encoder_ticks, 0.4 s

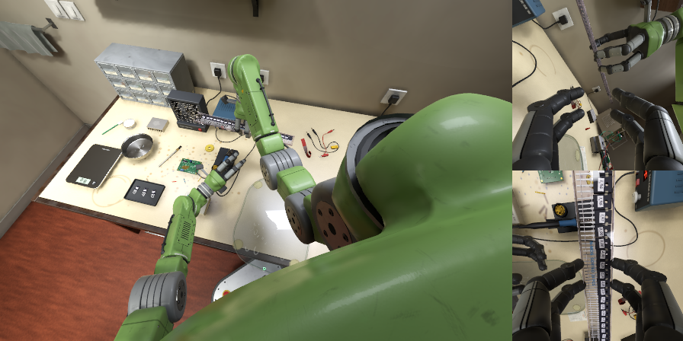R joints 11 20 32 64 111 158 150, 575 -293 216, 0 0 -100, 65 -76 0, 37, tips 18 -27 146, 18 26 146, -18 27 146, -18 -26 146. L joints -24 -7 44 29 132 -67 53, 485 -199 180, 26 -96 8, -38 -2 92, 40, tips 18 28 147, 18 -28 146, -18 -28 146, -18 28 147. Torso joints 774. Head -32 60. Camera 92 -37 843, 42 -26 -87, -52 -85 0
2171,2272,2416,2782,3313,3843,3759,37,18,-27,146,18,26,146,-18,27,146,-18,-26,146,1771,1964,2553,2374,3548,1282,2654,40,18,28,147,18,-28,146,-18,-28,146,-18,28,147,774,1688,2734

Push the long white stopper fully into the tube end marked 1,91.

2180,2269,2426,2771,3327,3826,3687,22,18,10,127,18,-22,117,-18,-22,116,-18,23,115,1762,1972,2500,2396,3503,1099,2566,40,18,27,147,18,-28,146,-18,-28,146,-18,28,146,774,1688,2734
